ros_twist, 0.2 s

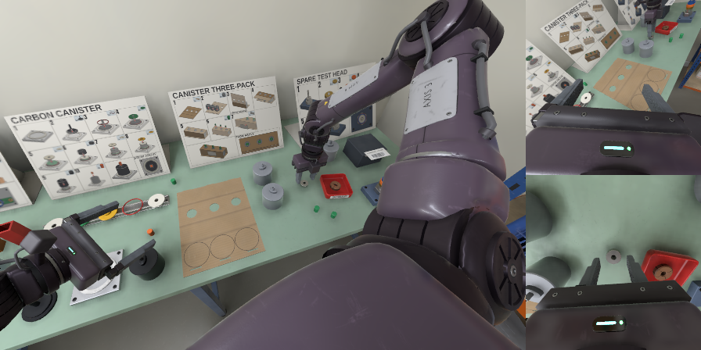R 415 -484 44, 0 0 -100, -31 -95 0, 48. L 456 49 238, 37 -81 -45, -91 -22 -34, 110. Base. Camera 116 -48 653, 51 -40 -76, -61 -79 0

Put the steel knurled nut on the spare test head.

right_twist: {linear: {x: -0.002, y: 0.006, z: -0.045}, angular: {x: 0.00, y: 0.00, z: 0.00}}
right_gripper: {position: 0.048}
left_twist: {linear: {x: 0.000, y: 0.002, z: 0.000}, angular: {x: 0.00, y: 0.00, z: 0.00}}
left_gripper: {position: 0.110}
cmd_vel: {linear: {x: 0.000, y: 0.000}, angular: {z: 0.00}}
